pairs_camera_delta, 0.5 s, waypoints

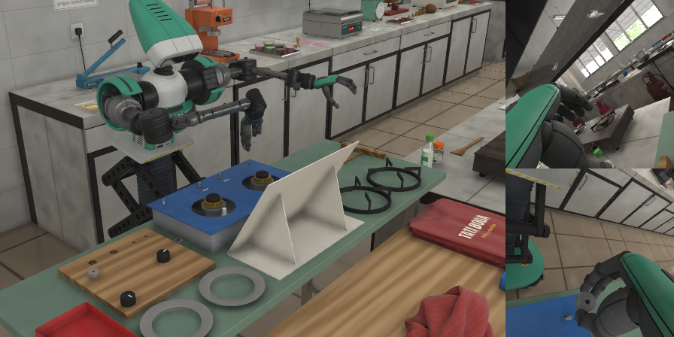R -19 -81 2022, 0 92 40, -15 -39 91, 20, tips 15 29 124, 24 64 125, 6 64 125, -10 43 56, -22 42 51. L 364 -277 2260, 69 71 12, -68 59 43, 73, tips 15 -3 125, 21 -91 126, 4 -91 125, -12 -91 122, -27 -91 108. Base. Camera 872, 0 -92 -40

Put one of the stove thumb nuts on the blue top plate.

R: position x=+0 y=+2 z=+2 rotation rx=-0.4 ry=-37.0 rz=-15.7 grip=-15 thumb thumb_x=+3 thumb_y=+25 thumb_z=-9 index index_x=-2 index_y=-15 index_z=-5 middle middle_x=+0 middle_y=-10 middle_z=-4 ring ring_x=+0 ring_y=-1 ring_z=+0 little little_x=+0 little_y=+0 little_z=+0 | L: position x=+1 y=+0 z=+1 grip=-1 thumb thumb_x=+0 thumb_y=+0 thumb_z=+0 index index_x=+0 index_y=+0 index_z=+0 middle middle_x=+0 middle_y=+0 middle_z=+0 ring ring_x=+0 ring_y=+0 ring_z=+0 little little_x=+0 little_y=-2 little_z=-1 | base forward=+0 left=+0 turn_left=+0.0
